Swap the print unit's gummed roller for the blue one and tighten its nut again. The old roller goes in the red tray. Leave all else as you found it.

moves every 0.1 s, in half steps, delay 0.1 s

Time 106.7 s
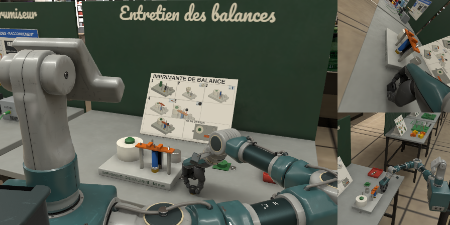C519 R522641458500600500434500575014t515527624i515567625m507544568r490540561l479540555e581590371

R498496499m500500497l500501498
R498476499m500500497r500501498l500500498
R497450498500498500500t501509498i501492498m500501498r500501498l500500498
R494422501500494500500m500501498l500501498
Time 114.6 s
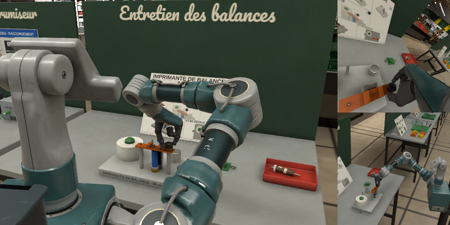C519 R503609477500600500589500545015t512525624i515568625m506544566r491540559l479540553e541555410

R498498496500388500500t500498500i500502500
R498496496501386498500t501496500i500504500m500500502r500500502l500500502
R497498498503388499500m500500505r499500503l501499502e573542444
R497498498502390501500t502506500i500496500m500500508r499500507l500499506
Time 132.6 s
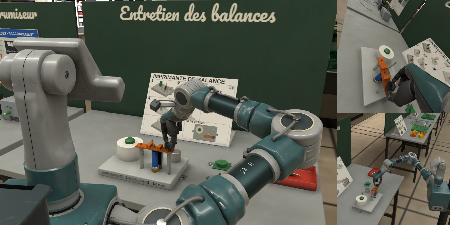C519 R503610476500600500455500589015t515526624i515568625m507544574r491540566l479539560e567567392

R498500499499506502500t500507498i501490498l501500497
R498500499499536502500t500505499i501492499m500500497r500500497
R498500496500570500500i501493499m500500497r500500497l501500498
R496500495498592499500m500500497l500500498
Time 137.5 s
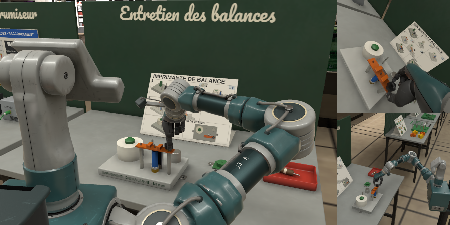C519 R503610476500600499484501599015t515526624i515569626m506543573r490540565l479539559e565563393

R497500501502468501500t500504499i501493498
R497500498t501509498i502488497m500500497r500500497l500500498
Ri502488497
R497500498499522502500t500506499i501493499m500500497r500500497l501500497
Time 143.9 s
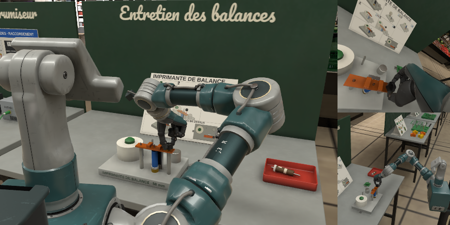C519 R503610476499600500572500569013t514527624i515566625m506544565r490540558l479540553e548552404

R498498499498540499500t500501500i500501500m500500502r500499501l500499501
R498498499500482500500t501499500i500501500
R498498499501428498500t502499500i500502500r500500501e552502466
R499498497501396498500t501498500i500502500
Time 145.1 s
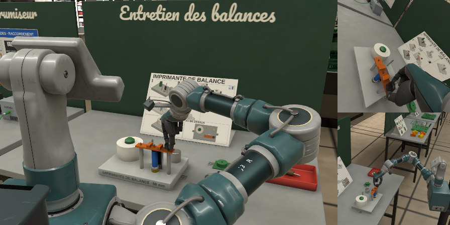C519 R503610476500600500463501593015t516526625i515569626m506544574r490540566l478539560e567566392

R497502498t500511497i501488497m500500497r500500497l501500497
R497500498499506502500t501515496i502485496l501500497
R497500498499538502500i502486496m500500497r500500497l501500497e492478497
R497500498500570500500m500500497r500500497l501501497
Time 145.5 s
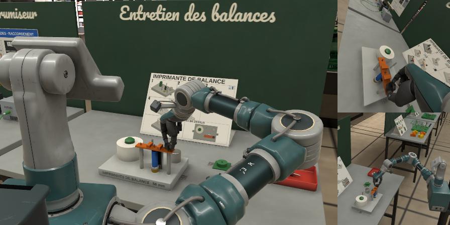C519 R503610476500600500456500590013t515528624i515567625m506544572r490540564l479539558e567567392

R497500498498590499500m500500497
R497502498498602499500m500500497r500500497l500500498e453454534
R497502498500608500500m500500497l500500498
R497502498500612500500t503514497m500500497r500501497l500500498e424456554
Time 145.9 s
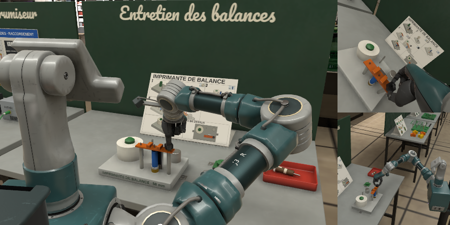C519 R503610476499600500515500599012t514528624i516566625m507544568r490540560l479540554e561558395

R498502499498614499500
R498502499497616498500m500500497r500501498l500501498e407478562
R497502498498594499500t502508498i501493498m500500499r500500499l500501499
R497500498498550499500t500501500i500499500m500500501r500499501l500500501
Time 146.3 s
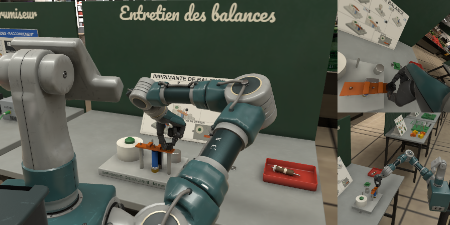C519 R503610476499600501583500556013t514527624i516566625m507544564r490541558l479540552e544551406

R498498499498496499500t500499500i500501500
R498498499500438500500t501499500i500501500r500500501e544502471
R499498497501400498500t501499500i500502500
R500498496501388498500t500498500i500503500
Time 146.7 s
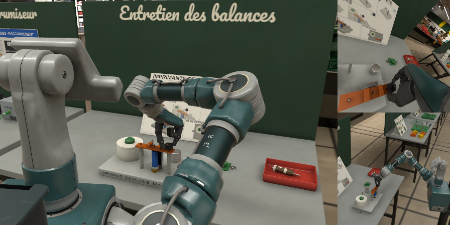C519 R503610477500600500584500554015t513525624i515568625m507544565r490540558l478540553e543551407

R498498496500386500500t499497499i500503500e582538445
R497498498502388501500t500497500m500500502r500500502l500500501
R497496498503392499500t501505500i499496500m500499509r500500508l501499507
R498498499503400499500t502505500i500496500r500500507e545546469
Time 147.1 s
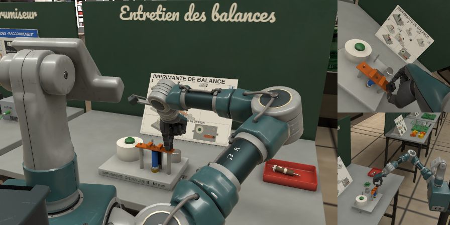C519 R503610476500600499518501598020t514522624i515571625m507544566r490540559l478540553e560558395

R499498502502408501500t501505500i500496500
R497498501502438504500t500504500i501500500l500500501
R498500499501474503500t500504499i501495499
Rt501509498i501490498m500500498r500500497l500500498
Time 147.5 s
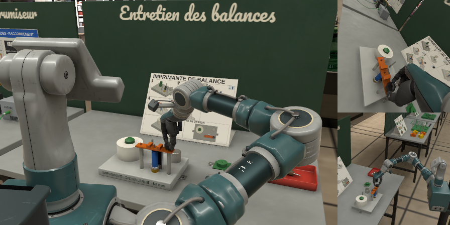C519 R503610476500600500457500590014t515526625i515569625m507543574r490540566l479539560e567566392

R498502499500502500500t501513496i502486496m500500497l501500497
R498502499500530500500m500500497r500500497
R497500498500566500500t501514496i502487496m500500497r500500497l501501497
R497500498500588500500i501487497m500500497r500500497e470456514
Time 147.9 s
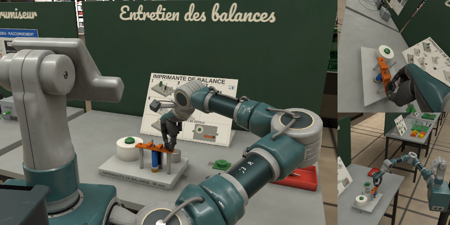C519 R503610476499600500462500593012t515528624i516567625m507543571r490540563l479539557e567566391

R497502498500600500500m500500497r500500497l500500498
R497502498498606499500m500500497r500500497l500500498
R498502499498612499500e424454554
R498502499498614499500m500500497r500501498l500501498
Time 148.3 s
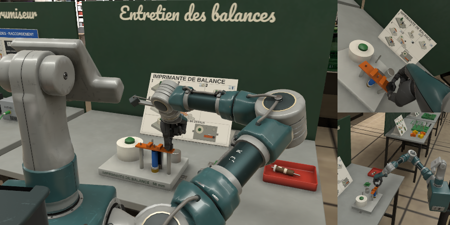C519 R503610476499600500531500595012t514528624i516567625m507543568r490540559l479539554e558556397

R498502499498614499500e408474560
R498502499498600499500t502509498i501492498
R498500499498560499500t501502500i500498500m500500501r500499501l500499501
R498498499498510499500t501500500i500501500m500500502
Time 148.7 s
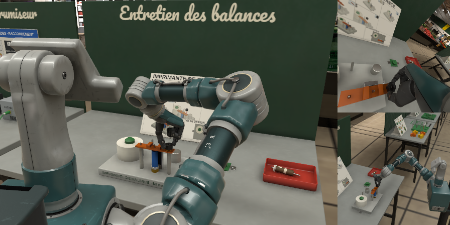C519 R503610476500600501589500545012t514527624i516566625m507543565r491541558l479540552e541550408

R499498497498454499500t501499500i500502500
R498500496500414500500t502504499i500497499m499500508r499500507l500500506e564506458
R498498496500398500500t502510498i501491498m500500506r499501505l500500505
R498498496501408498500t501515497i501486497m500501500r500502501l500501501
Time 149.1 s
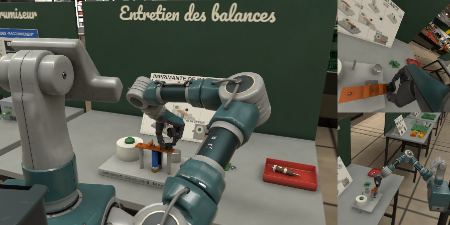C519 R503610476500600500577500564015t515525624i516567625m506543568r490540561l479539555e546551405

R498500499501444498500t500515496i502485496m500500497r500500497l501501498
R497502498t499514496m500500497r500500497
R497502498m500500497r500500497l501501498
R498502499499512502500m500500497l500500498
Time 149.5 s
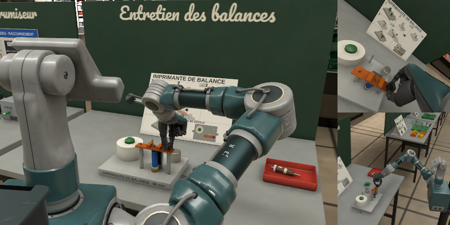C519 R503610476501600500543499590012t517527624i516566625m506543569r490540561l479540556e555555399

R498502499499550502500m500500497r500501497l500500498e463482524
R498502499499586502500
R497502498498602499500m500501498r500501498l500501498
R498502496498592499500e426490546
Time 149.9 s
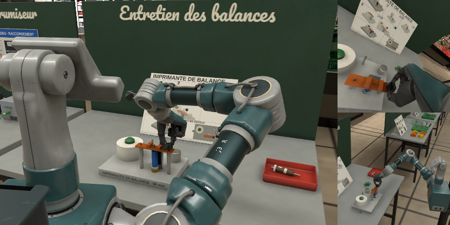C519 R503610476499600500570500572012t514527624i516566625m507543565r490541558l479540553e548552403

R498502496499554497500
Rt503514497m500501499r499501499l500501499
R499500497500502500500
hold
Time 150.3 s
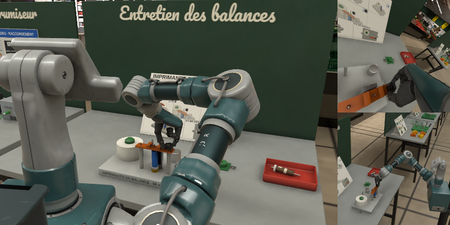C519 R503610476501600501593499536013t514527624i516566625m507544564r490542557l478542552e538550409

Rt502510498i501491498
Rt500502500i500498500
R497498498500486500500t500499500i500501500
R497498498500446500500t500499500i500501500
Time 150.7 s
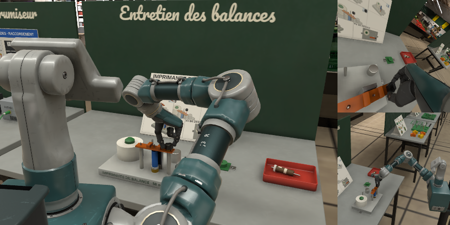C519 R503610476500600501593500537015t514526624i516566625m507545563r489543556l478542551e539550409

R499498497500406500500t500498500i500502500e574512454
R500496496500388500500t500498500i500502500
R498496496503386499500t500497500
R497498498503388499500i500502500m500499503r501498502l500499501e576544446
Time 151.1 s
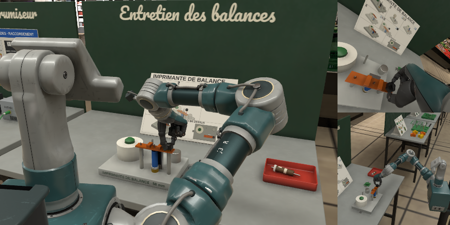C519 R503610476500600499550501587018t514523624i516569625m507545563r489543556l478542551e551553401

R497496501503392499500i500502500m500499505r501498504
R497496501502398501500t501499500m500499507l500499503
R498496499502406501500t501501500i499500500m500500508r500499507l501498506e536546480
R500498500503432502500t501506500i499495500r500500507l501498507
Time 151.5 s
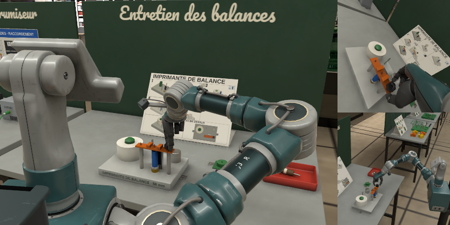C519 R503610476501600499476501597021t514522624i516571626m507544570r490540560l478541554e565562392

R498502499503466502500
Rt500505500i500494500
R497500498t500499500i500498500
Rt501512497i502486496m500500499r500500498l500500499
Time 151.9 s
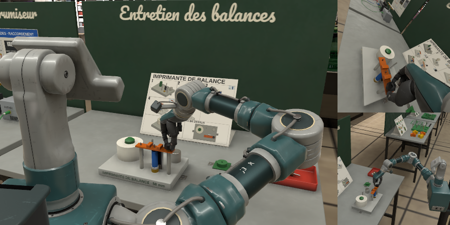C519 R503611476500600500454499589015t515526624i515568626m507544574r490541566l479539560e568567391

Rt502525491i504474490m500500497r500500497l501500497
Rt504533487i506467486
Ri506469486m500500497r500500497l501501497
R497500498500524500500i506468486m500500497r499500497
R497500498498558499500m500500497l500500498e486470503
R497500498498584499500m500500497r500500497l500500498
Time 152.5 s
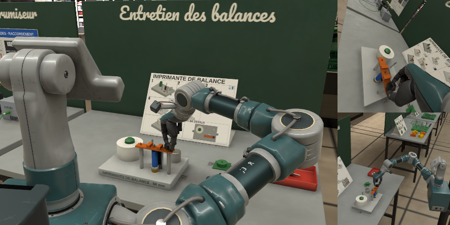C519 R503611476499600500460499592011t515528624i515566625m507544570r490541562l479540556e567566391

R497500498500598500500e458452526
R497500498500606500500m500500497r500501497l500501498
R497502498498608499500e429456550
R498502499498608499500m500500497r500501498l500501498
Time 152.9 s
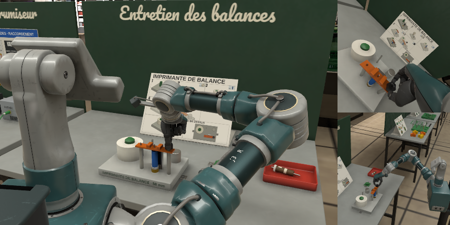C519 R503611476499600500527500596011t513528624i516566625m507544566r490541559l479540553e559556396

R498502499498610499500e414472557
R498502499498596499500t509532487m500501498r500501498
R498502496498556499500
R498500496498520499500t513532487r499501499l500501499
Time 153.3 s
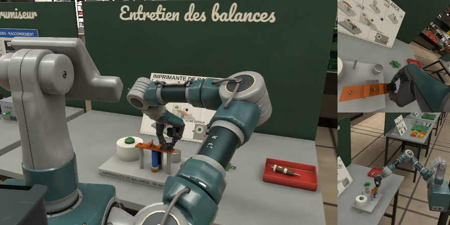C519 R503611476500600501585500552011t508529623i516565625m507544563r490542557l478541552e542550407

Rt515532487
hold
hold
R499502497500526500500t515533487i504470487r500501500
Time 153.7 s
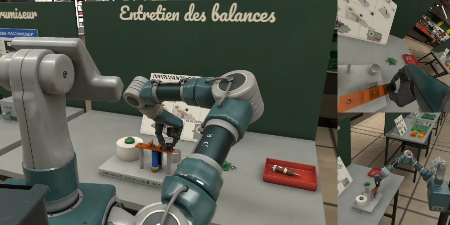C519 R503610476500600500590500545011t509528624i517565625m507545562r490542556l478542551e540550408

R499502497500548500500
R497502498500538500500
hold
Rt515533486
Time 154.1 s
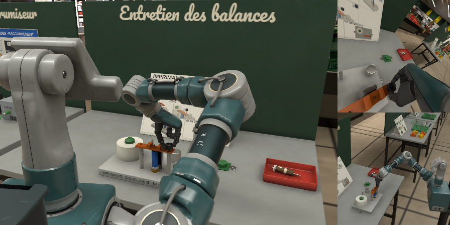C519 R503610476501600501597499524012t510528624i516565625m507545562r490543556l478542551e536551411

hold
hold
R498500499500486500500t509518495i502484495e506496494
R498500499500474500500t499500500i500499500
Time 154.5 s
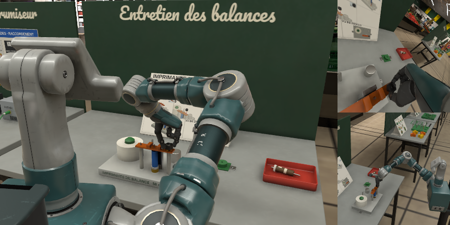C519 R503610476500600501597499525012t510528624i516565625m507545562r490543556l478542551e536551411

R498498496500480500500t500499500i500501500
R498494496
R497476498
R498458496503500499500t500500499i500500499
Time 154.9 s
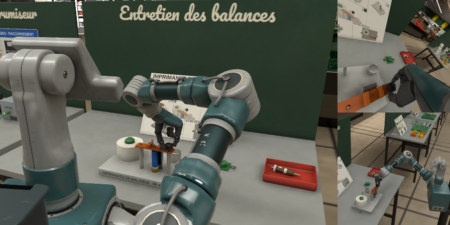C519 R503610476500600500593500536015t510526624i516567625m507545562r490543556l478542551e538550409

R495440482512500496500t501493500i500507500m500499502r500499502l500499501
R494436468520500491500t503488500i500513500m500499507r500498503l500499503e507462467
R492444457526500488500t503484501i499517501m500498507r500498507l500499504
R491460454531500489500t503484500i500517500m499499507r500500504l501498506
